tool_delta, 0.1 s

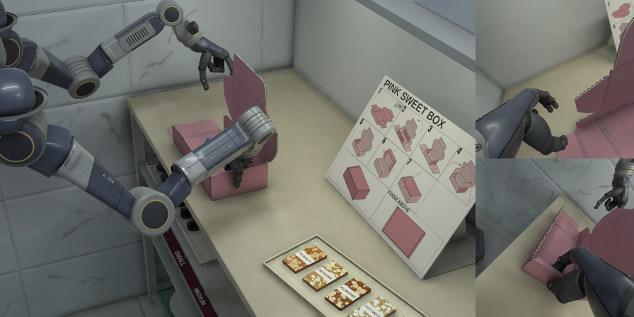R -9 943 1379, 4 100 -1, -35 3 94, 3, tips 16 37 123, 22 55 125, 9 56 122, -11 44 55, -22 42 51. L -58 842 1715, 8 96 -28, -92 -4 -39, 55, tips 15 -12 124, 24 -82 125, 6 -82 125, -10 -40 66, -21 -39 59. Base. Camera 984, 0 54 84, 100 0 0

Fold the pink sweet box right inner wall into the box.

R500489502502501501497t505540476i497479490m496486491r501500501l500500500 L497498524501513501501t500499500i500500500m500500500r500500499l499500500 B500500500
